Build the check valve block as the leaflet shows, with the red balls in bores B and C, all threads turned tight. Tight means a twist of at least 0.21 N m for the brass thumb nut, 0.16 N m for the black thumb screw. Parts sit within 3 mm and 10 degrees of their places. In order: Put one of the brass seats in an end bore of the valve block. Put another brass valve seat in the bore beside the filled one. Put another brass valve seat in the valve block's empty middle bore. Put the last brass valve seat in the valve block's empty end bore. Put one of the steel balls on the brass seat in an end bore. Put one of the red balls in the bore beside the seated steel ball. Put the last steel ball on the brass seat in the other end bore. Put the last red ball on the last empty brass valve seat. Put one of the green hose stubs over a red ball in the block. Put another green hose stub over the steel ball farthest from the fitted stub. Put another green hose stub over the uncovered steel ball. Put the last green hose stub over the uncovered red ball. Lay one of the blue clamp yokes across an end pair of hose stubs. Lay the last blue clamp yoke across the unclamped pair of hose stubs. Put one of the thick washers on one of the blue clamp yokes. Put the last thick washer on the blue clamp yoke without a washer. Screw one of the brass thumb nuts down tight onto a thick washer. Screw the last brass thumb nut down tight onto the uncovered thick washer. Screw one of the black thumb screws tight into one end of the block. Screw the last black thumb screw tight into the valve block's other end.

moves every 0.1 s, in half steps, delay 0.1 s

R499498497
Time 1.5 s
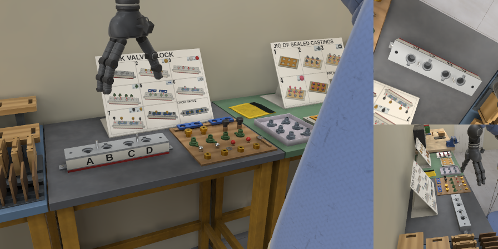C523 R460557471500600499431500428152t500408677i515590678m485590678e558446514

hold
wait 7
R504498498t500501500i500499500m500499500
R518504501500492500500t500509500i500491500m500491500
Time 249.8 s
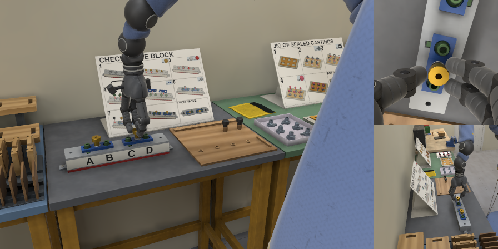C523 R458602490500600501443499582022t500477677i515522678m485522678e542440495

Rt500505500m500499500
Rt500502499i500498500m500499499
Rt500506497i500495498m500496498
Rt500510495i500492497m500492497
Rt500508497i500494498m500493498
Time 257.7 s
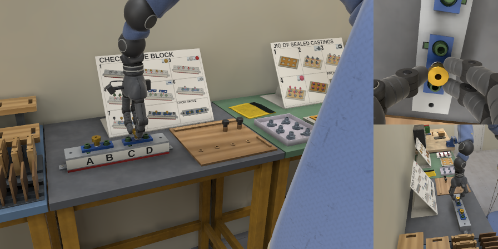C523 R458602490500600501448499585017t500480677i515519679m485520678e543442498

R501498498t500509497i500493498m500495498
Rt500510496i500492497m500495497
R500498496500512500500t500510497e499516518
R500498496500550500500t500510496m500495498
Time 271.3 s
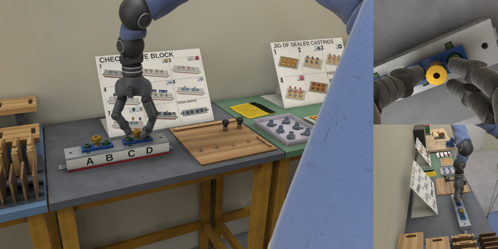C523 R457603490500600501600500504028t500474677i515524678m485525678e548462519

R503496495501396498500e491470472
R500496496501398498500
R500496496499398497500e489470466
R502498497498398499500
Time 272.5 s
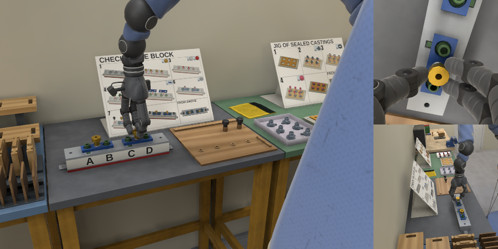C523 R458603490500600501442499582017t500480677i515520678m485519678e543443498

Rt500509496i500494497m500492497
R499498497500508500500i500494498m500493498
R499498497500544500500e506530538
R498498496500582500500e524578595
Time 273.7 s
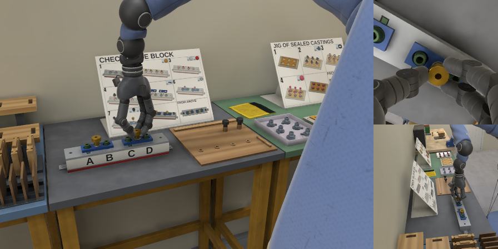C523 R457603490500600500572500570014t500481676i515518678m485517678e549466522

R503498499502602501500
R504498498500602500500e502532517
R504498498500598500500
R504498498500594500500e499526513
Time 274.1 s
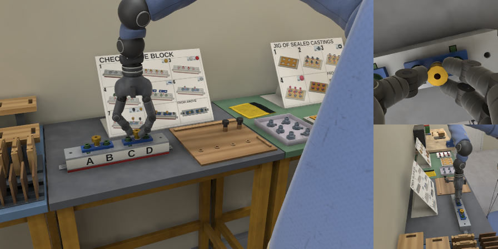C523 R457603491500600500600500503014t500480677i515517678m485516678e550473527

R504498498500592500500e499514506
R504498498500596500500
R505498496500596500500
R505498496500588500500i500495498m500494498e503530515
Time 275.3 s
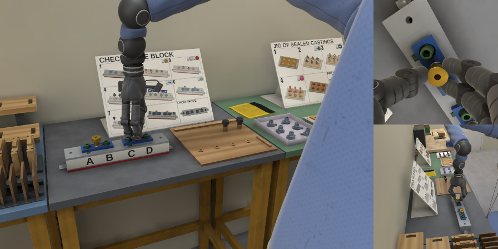C523 R458603492500600501469500405014t500480676i515517677m485517678e552482532

R504498493500574500500e495490493
R502498492500572500500e497500498
R502498492500574500500e499516506
R502498492500574500500m500490496e499518506
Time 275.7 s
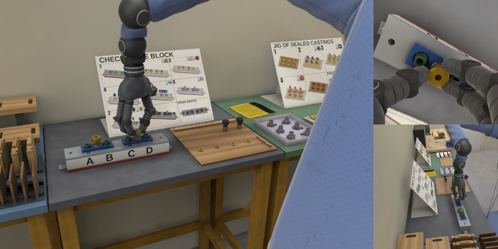C523 R458603491500600501429500429015t500481676i515517677m485519678e552481531

R501500494500570500500e497506501
R501498494500554500500
R498496499500474500500e499506502
Ri500498499m500486496
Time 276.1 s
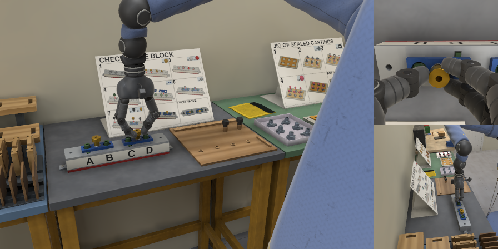C523 R459603491500600501405500469015t500481676i515516677m485521678e552483532

hold
hold
hold
R498498496502510501500t500518493i500491497m500483494
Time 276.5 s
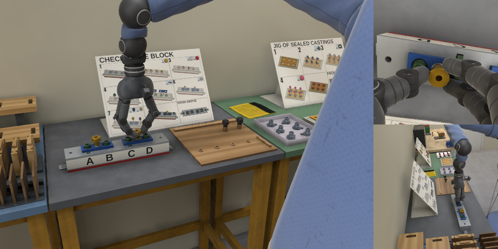C523 R459603491500600500412500452015t500481676i515517677m485520678e552483532

R498498496502520501500t500521491i500489496m500481493
R498498496500524500500i500489496e494492494
R495498497500524500500m500480492e494476487
R495498497500524500500
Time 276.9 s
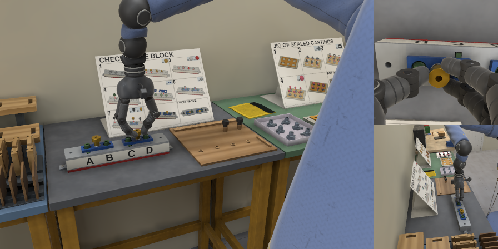C523 R459603491500600501407500464014t500481676i515516677m485520678e552482532

R495496497500524500500
R495498497500518500500e497502498
R496498500502512501500i500493497m500479492
R496496500502510501500
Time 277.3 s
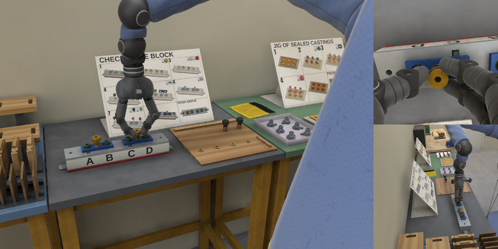C523 R458603490500600501402500478013t500481676i515513676m485520678e551480530

R496496500500510500500
R496496500500508500500
R496496500502508501500t500522490i500496498
R496496500502510501500
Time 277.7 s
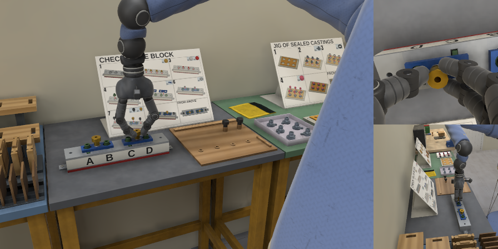C523 R458603490500600501402501483013t500481676i515513676m485520678e551481531

R496496500500510500500
R496496500499510502500
R497496501499510502500
R497496501500508500500
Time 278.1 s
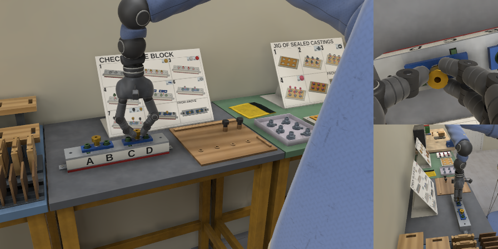C523 R458603490500600500401500490013t500481676i515513676m485521678e551482531

R495496501502508501500
R496496500502510501500i500497499m500478491
R497496501500510500500
R496496502500510500500
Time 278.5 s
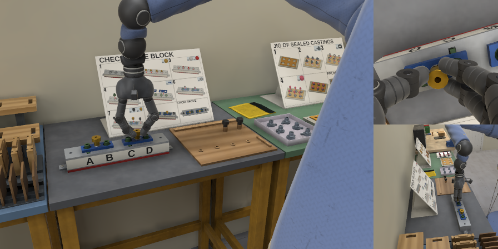C523 R458603490500600501400500494013t500481676i515512676m485521678e551482531

R496496502500510500500
R497496501500510500500
R497496501502510501500
R497496501502510501500
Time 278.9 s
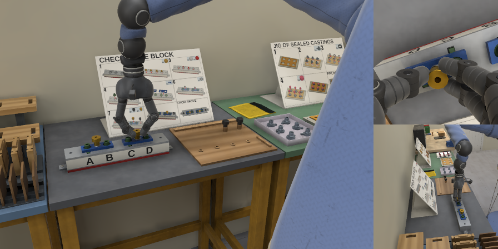C523 R458603490500600501400500501013t500481676i515512676m485521678e551483532

R497496501500510500500
R496496502500510500500
R496496502500510500500
R497496501502510501500
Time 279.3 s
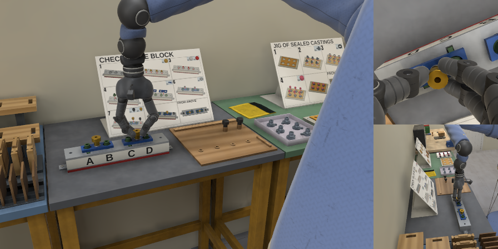C523 R458603490500600501400500506013t500481676i515512676m485521678e551483532

R497496501502510501500
R497496501500516500500i500499499m500477490e500500500
R496496502500522500500
R497496501502526501500
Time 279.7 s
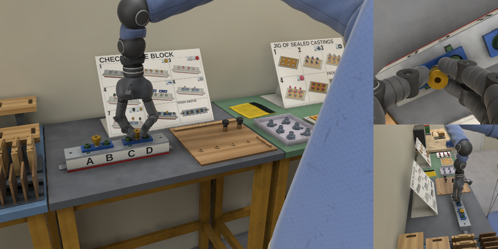C523 R458603490500600500401500515013t500481676i515512676m485521678e551484532

R499496502502526501500
R499496502500526500500
R498496503500524500500e499490497
R498496503502520501500e498480492
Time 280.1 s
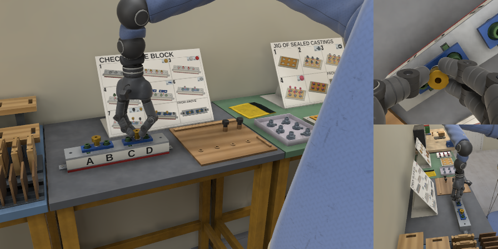C523 R458604490500600500405500531012t500482676i515512676m485522678e551485532

R499496502502514501500e500482493
R499496502500510500500
R498496503500510500500i500500501m500475490e501494498
R498496503500510500500
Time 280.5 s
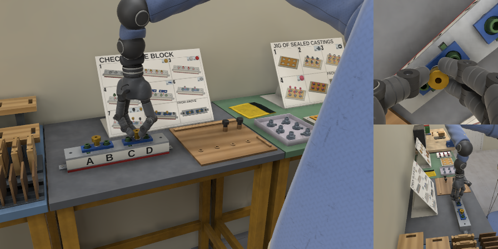C523 R458604490500600500408500540012t500482676i515512676m485522678e551481531

R499496502502510501500
R499498497500498500500
hold
hold
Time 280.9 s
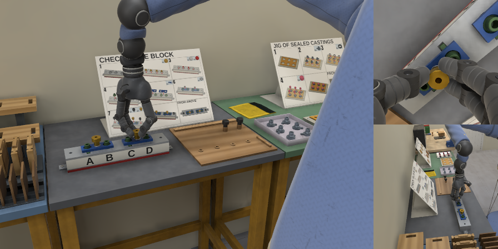C523 R458604490500600500408500540012t500482676i515512677m485522678e551481531

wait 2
Rt500513495m500485495
Rt500502499m500497499
Rt500499500i500501500m500501500
Rt500498500i500503500m500502500
R501498498t500497500i500505500m500503500
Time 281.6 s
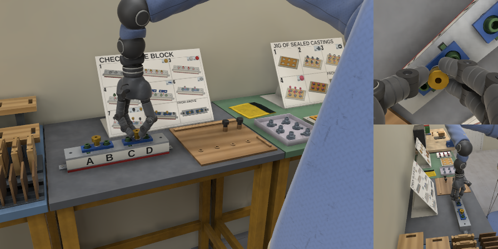C523 R458603490500600500408500540016t500480676i515513677m485523678e551481531

Rt500496500i500508500m500504500
Rt500495500i500510501
Rm500501500
Rt500498500i500504501m500498500
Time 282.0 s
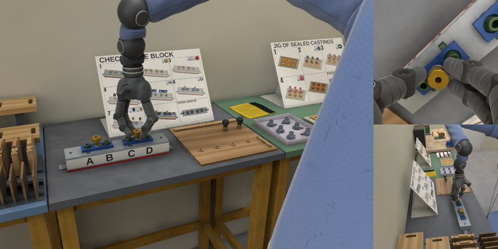C523 R458604490500600500409500540025t500476676i515521677m485527679e551481531

hold
hold
hold
R499484497
R502470497500496500500
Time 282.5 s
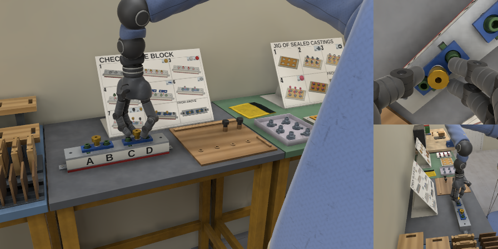C523 R458603490500600500409500540028t500474676i515525678m485525679e551481531

R511460502500472500500
R522462510500448500500e526466499
R543474525501434498500e545468510
R566490538501432498500e563476522
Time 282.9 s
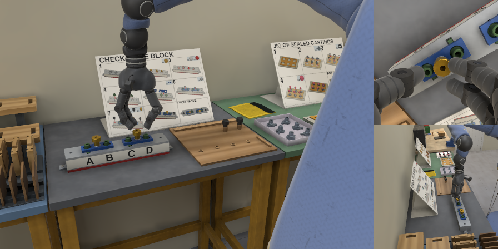C523 R461596492500600500401500516028t500474676i515525678m485525679e555475530

R576498544500434500500e574486528
R576496544500434500500e576484525
R577496542499432497500e575486522
R577496542499432497500e574488519
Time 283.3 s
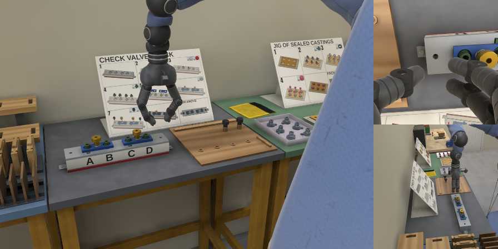C523 R479596502500600500408500460028t500474676i515525678m485525678e574469536

R575498543501434498500e574490519
R576496544501434498500e578488517
R576496544501434498500
R576496544501432498500
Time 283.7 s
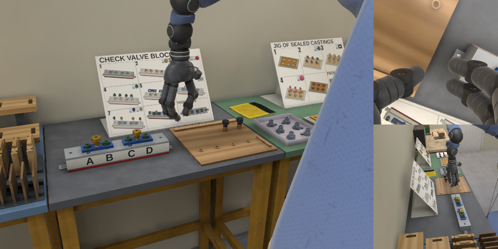C523 R493596511500600500433500426028t500474676i515525678m485525678e587467539

R575496543501432498500
R576498541499432497500e581528523
R576498544500432496500e585534525
R578502545501434498500e588522516
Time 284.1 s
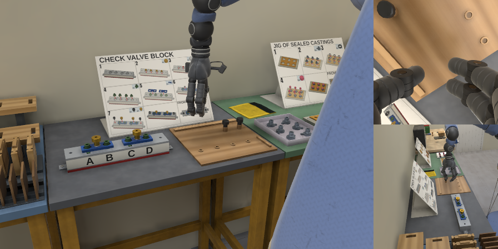C523 R509596520500600500477500403028t500474676i515525678m485525678e605468543

R576504544501434498500
R574506540501434498500
R563512534501434498500
R551518527501432498500
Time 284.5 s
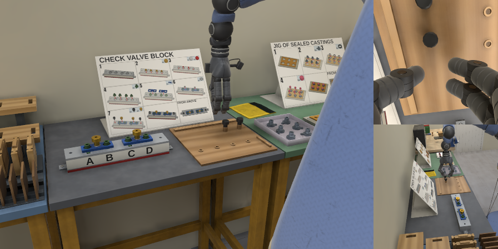C523 R525597530500600500526500403028t500474676i515525678m485525678e623472545

R531522518502432497500e530536512
R516522509501436498500e515536513
R506512501501460498500e507522508
Re502508504
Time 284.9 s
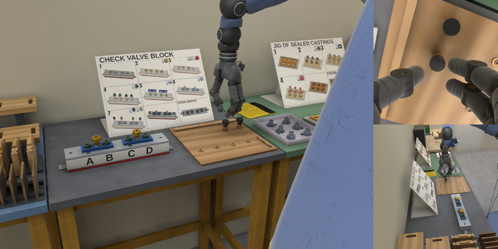C523 R532603534500600500568500426028t500474676i515525678m485525678e631478547

hold
hold
R499498497
hold
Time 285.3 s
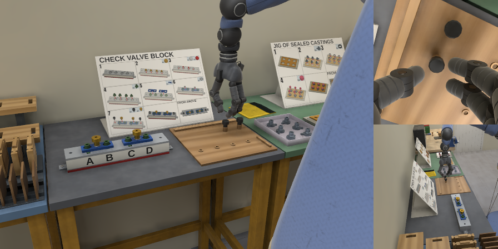C523 R532602534501600500568500427028t500474676i515525678m485525678e631478547

hold
R499498497
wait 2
R499496497
hold
R499504497
R499518497500498500500
